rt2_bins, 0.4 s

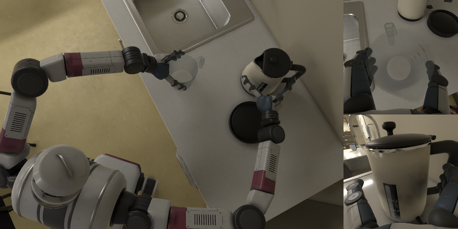R 746 -546 126, 96 24 -12, 24 -97 0, 126, tips 0 -92 134, 23 91 135, 0 90 135, -23 90 136. L 671 -206 116, 31 -65 -70, -90 -44 0, 116, tips 0 69 147, 23 -70 147, 0 -65 147, -23 -64 148. Camera 288 -296 1135, 20 6 -98, 31 -95 0

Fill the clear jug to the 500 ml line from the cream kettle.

0 135 128 126 131 116 154 0 128 128 128 128 128 128 128 128 128 128 128 128 129 128 131 128 128 128 56 128 125 128 128 131 128 128 130 128 128 130 128
